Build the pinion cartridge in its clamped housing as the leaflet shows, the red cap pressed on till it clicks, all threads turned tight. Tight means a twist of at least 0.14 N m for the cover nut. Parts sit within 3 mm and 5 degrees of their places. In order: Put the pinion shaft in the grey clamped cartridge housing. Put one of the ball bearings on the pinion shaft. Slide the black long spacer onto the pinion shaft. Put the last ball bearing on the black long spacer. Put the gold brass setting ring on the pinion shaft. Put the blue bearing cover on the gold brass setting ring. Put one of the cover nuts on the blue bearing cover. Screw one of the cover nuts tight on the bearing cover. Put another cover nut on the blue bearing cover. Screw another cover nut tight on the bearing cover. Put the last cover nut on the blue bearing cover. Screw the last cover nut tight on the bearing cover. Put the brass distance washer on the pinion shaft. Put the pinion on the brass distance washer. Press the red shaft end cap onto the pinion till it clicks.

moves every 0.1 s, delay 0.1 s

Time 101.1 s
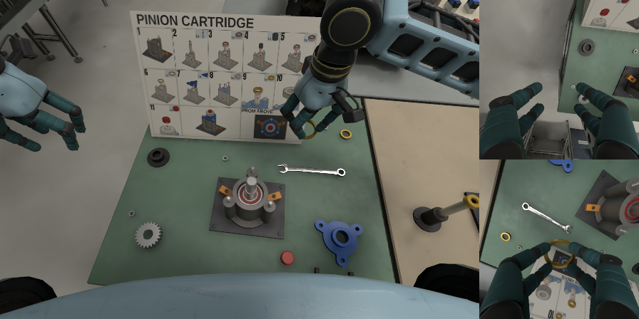C561 R532593319500600501408501461025t519480630i519522630m481520630r481481630e601553290 L421581306500600499600500502049t519532631i519468631m481468631r481532631e374552251

R444480440e459477525
R449484444
R456490451
R468501465
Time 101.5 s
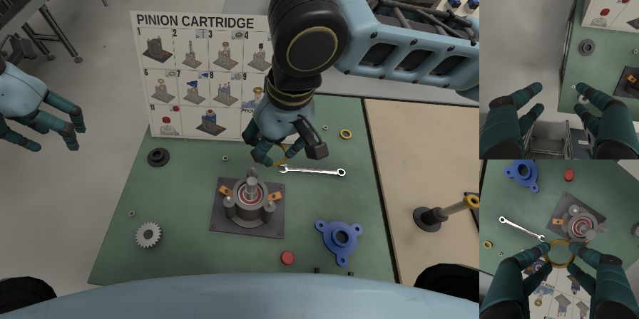C561 R513587300501600501408501461025t519480630i519522630m481520630r481481630e588547298 L421582305500600499600500502049t519532631i519468631m481468631r481532631e374552251

R481511478
R492513489
hold
R500503497
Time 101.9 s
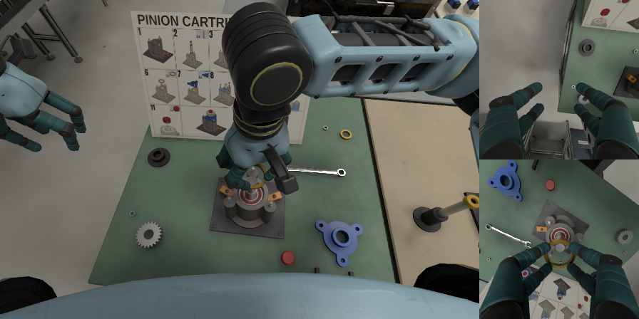C561 R505589292501600500408501461025t519480630i519522630m481520630r481481630e580546302 L421582306500600500600500502049t519532631i519468631m481468631r481532631e374552251

hold
hold
hold
hold
hold
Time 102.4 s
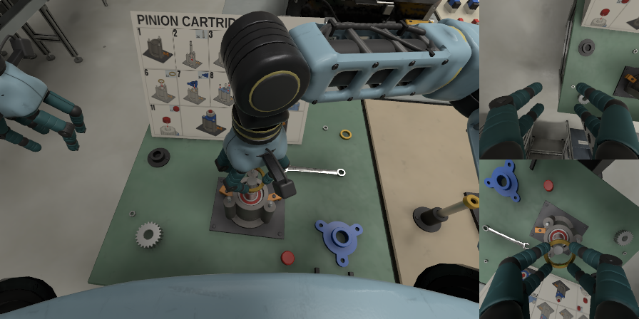C561 R505590291500600500408500460025t519480630i519522630m481520630r481481630e579547302 L421582306500600500600500502049t519532631i519468631m481468631r481532631e374552250

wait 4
R503508500
R504518500
R504527500
R503531499
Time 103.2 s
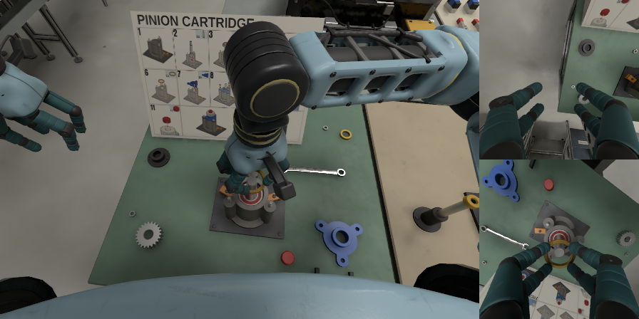C561 R505594291500600500408500460025t519480630i519522630m481520630r481481630e580548302 L421582306500600500600500502049t519532631i519468631m481468631r481532631e374552251

R502532499
R501531499
R501526499
R501519498
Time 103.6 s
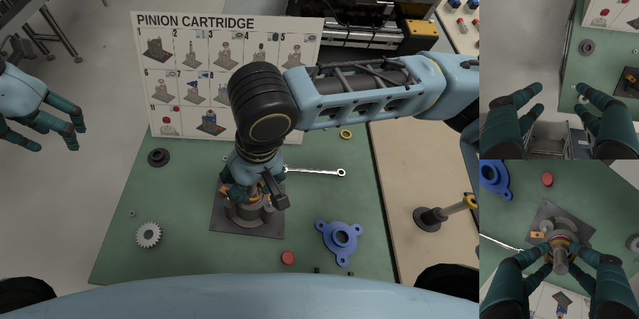C561 R506604291500600500408500461025t519480630i519522630m481520630r481481630e581553301 L421582306500600500600500502049t519532631i519468631m481468631r481532631e374552250

R501511498
hold
R501501499
hold
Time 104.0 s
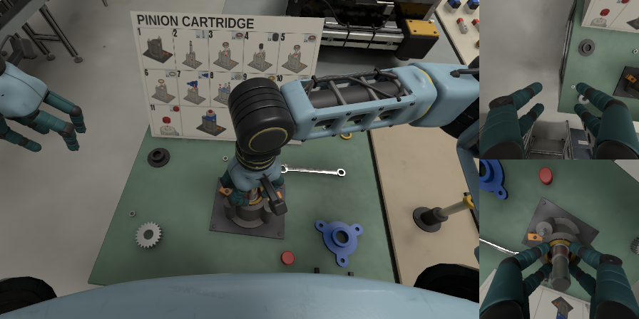C561 R506608291500600500408500460025t519480630i519522630m481520630r481481630e581556301 L421582306500600500600500502049t519532631i519468631m481468631r481532631e374552250

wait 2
Rt500505498i500491497m500491497r500508497
Rt500497500i500500499m500501500r500498500
Rt500491501i500506501m500508501r500490501
Rt500490501i500508501m500509501r500489501
Rt500493501
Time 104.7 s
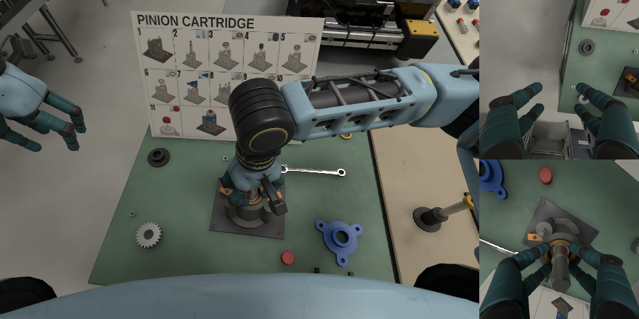C561 R506608291500600500408500460027t519479630i519522630m481521630r481481630e581556301 L421582306500600500600500502049t519532631i519468631m481468631r481532631e374552251

Ri500504500m500504500
Ri500501500
hold
hold
R501488499
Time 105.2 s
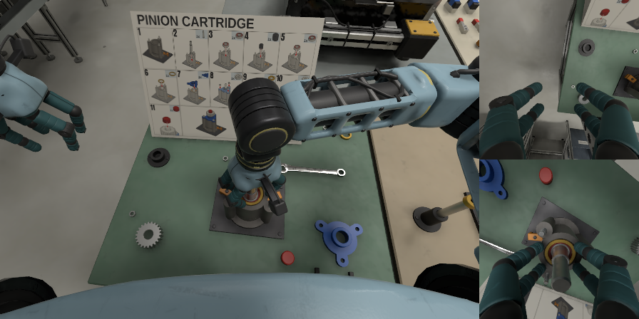C561 R506608291500600500408500460042t519471631i519529631m481529631r481471631e581556301 L421582306500600500600500502049t519532631i519468631m481468631r481532631e374552250

R501475499
R501456499
R501446499
R501447499e498474502
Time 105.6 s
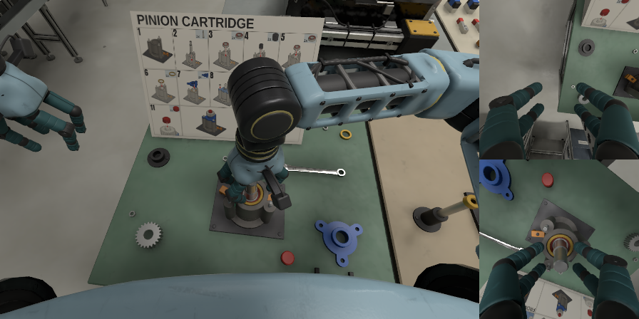C561 R506599291500600500408500460042t519471631i519529631m481529631r481471631e581553301 L421582306500600500600500502049t519532631i519468631m481468631r481532631e374552250

R501458499e497477501 Le500503501
R501474499
hold
hold
